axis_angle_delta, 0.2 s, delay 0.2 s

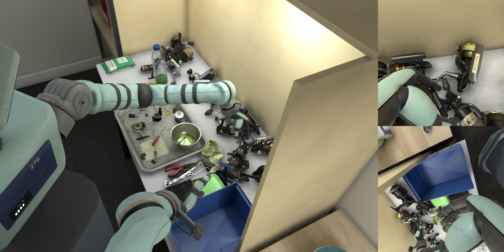R 503 112 335, 36 93 -10, -21 -2 -98, 54, tips 13 6 105, 18 73 105, 3 73 105. L 539 511 55, 26 -57 -78, -41 -79 45, 33, tips 13 -13 104, 13 -82 106, 6 -36 63. Camera 587 -221 921, -22 63 -75, 94 33 0

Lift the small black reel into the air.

right position: 0.0 0.0 0.0; gripper: 5.5; thumb: 0.0 0.0 0.0; index: 0.0 0.1 0.0; middle: 0.0 0.0 0.0
left gripper: 2.9; thumb: 0.0 -0.4 0.0; index: 0.0 -0.3 -0.1; middle: 0.0 0.0 -0.1
